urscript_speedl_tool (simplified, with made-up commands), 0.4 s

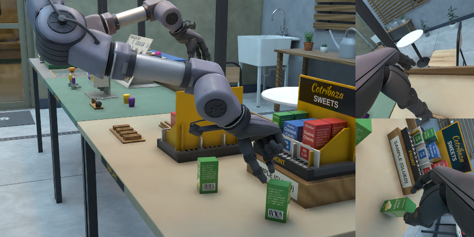R 199 352 917, 41 89 -20, 56 -8 82, 28, tips 15 17 124, 23 76 125, 5 43 74, -11 40 66, -27 38 60. L 78 208 1630, 23 97 6, -52 17 -84, 96, tips 15 12 123, 26 -105 124, 5 -106 125, -16 -106 122, -40 -102 103. Base. Camera 460, 0 25 97, 100 -1 0

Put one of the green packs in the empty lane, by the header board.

right: speedl(in_tool([-0.001, 0.002, 0.051, -0.01, 0.00, -0.02]), a=5)
right: rq_move(196)
right: set_thumb([0.000, -0.005, 0.002])
right: set_index([0.002, 0.005, 0.002])
right: set_middle([0.000, 0.000, 0.003])
right: set_ring([0.000, 0.000, 0.003])
right: set_little([0.000, 0.000, 0.000])
left: speedl(in_tool([0.000, 0.000, 0.000, 0.00, 0.00, 0.00]), a=5)
left: rq_move(0)
left: set_thumb([0.000, 0.000, 0.000])
left: set_index([0.000, 0.000, 0.000])
left: set_middle([0.000, 0.000, 0.000])
left: set_ring([0.000, 0.000, 0.000])
left: set_little([0.000, 0.000, 0.000])
set_base([0.000, 0.000, 0.000])
